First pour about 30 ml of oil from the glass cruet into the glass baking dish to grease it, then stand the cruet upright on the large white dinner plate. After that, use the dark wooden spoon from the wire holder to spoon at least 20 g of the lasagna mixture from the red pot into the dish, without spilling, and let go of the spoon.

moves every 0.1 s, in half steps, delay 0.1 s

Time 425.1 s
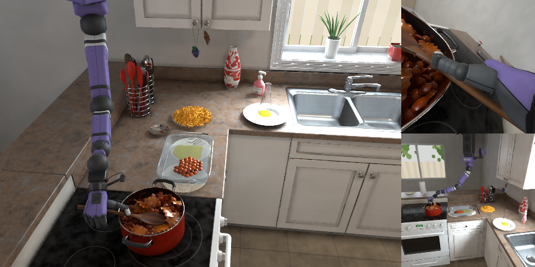C533 R411733456503598478507478403000t604535569i519531573m506529574r492526569l479528564e391675576

hold
hold
hold
hold
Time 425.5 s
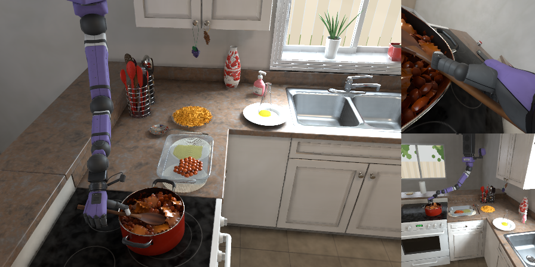C533 R411733456503598478507478403000t604535569i519531573m506529574r492526569l479528564e391675576

hold
hold
hold
hold
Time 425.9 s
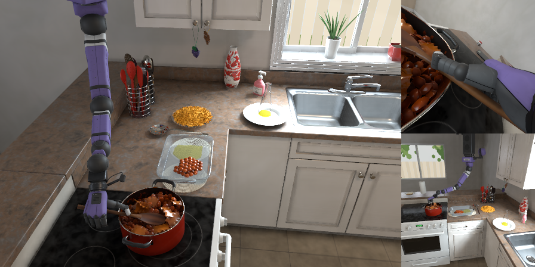C533 R411733456503598478507478403000t604535569i519531573m506529574r492526569l479528564e391675576

hold
hold
hold
Rt504508486i500498503m500503510r500503511l500501506
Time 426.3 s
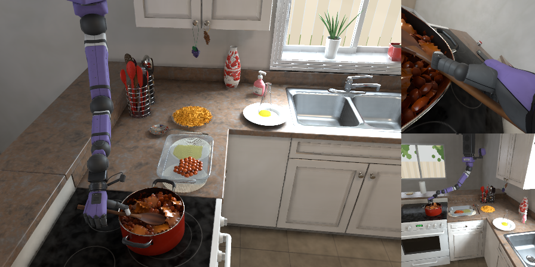C533 R411733456503598478507478403000t604535569i519531573m506529574r492526569l479528564e391675576

Rt497520491i500497502m500504512r499504511l500501507
Rt487531500i500497502m500505511r499504511l500501506
Rt484527507i500498503m500503508r499503509l500500505
Rt485520506i500499504m500502507r500502507l500500504
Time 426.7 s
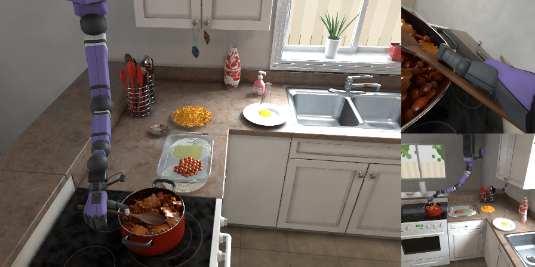C533 R411733456503598478507478403000t602554561i519528576m506533585r491530580l479529571e391675576

Ri500500505r500501506l499500504
Ri500500505m500500505r500501505l499500504
Ri500500505m500500505r500501505l499501504
Ri500500505m500501505r500501505l500501504
